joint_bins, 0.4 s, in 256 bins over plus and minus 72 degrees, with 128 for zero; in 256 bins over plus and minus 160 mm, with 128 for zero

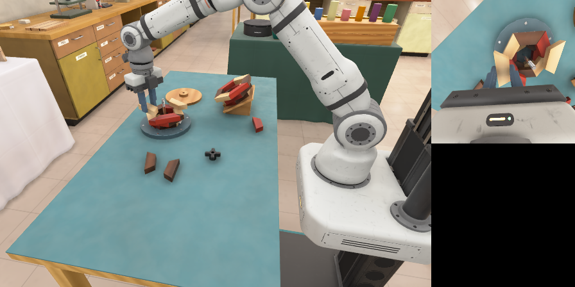R joints 7 38 78 0 64 21, 679 -75 107, 0 0 -100, -47 -88 0, 27. Torso joints 434. Base. Camera 313 629 513, 16 -79 -59, -98 -19 0

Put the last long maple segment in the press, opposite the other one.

129 129 128 128 127 129 1 128 128 128 128
